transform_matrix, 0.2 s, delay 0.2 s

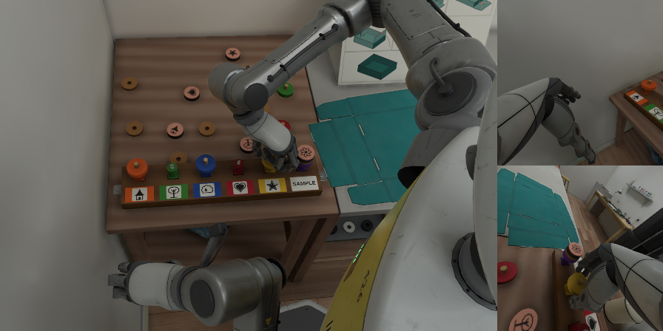R 355 -325 848, 0 0 -100, -100 0 0, 48, tips 13 19 134, 26 83 135, 6 83 135, -11 43 71. L 410 46 926, 19 -29 -94, -86 -51 -2, 104, tips 9 10 133, 25 -112 135, 6 -113 135, -11 -113 131. Base. Camera 202 209 1718, 19 -48 -86, -88 -47 7
right matrix: 0.001 -1.000 0.000 0.355 -1.000 -0.001 0.000 -0.325 0.000 0.000 -1.000 0.848; gripper: 0.048; thumb: 0.013 0.019 0.134; index: 0.026 0.083 0.135; middle: 0.006 0.083 0.135; ring: -0.011 0.043 0.071
left matrix: 0.474 -0.860 0.192 0.410 -0.809 -0.511 -0.290 0.046 0.347 -0.018 -0.938 0.926; gripper: 0.104; thumb: 0.009 0.010 0.133; index: 0.025 -0.112 0.135; middle: 0.006 -0.113 0.135; ring: -0.011 -0.113 0.131
base: 0.000 0.000 0.000

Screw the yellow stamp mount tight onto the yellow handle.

right matrix: -0.077 -0.997 -0.004 0.355 -0.997 0.077 -0.006 -0.325 0.006 0.003 -1.000 0.848; gripper: 0.026; thumb: 0.015 0.025 0.134; index: 0.026 0.075 0.135; middle: 0.006 0.076 0.135
left matrix: 0.473 -0.860 0.192 0.410 -0.809 -0.511 -0.290 0.046 0.348 -0.018 -0.937 0.926
